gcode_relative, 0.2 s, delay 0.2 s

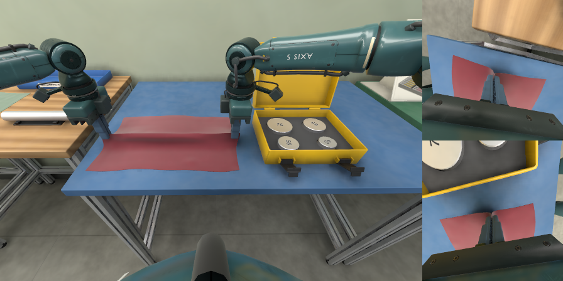R 501 -68 864, 0 0 -100, -100 -1 0, 2. L 497 303 864, 1 0 -100, 100 0 1, 2. Base. Head 0 42. Camera 113 0 1184, 74 0 -67, 0 -100 0

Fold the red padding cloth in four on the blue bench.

T1 G91 G1 X-13.1 Y-0.8 Z13.5 A0.0 B0.0 C0.0 S1.1
T2 G91 G1 X-13.1 Y0.8 Z12.5 A0.0 B0.0 C0.0 S2.1
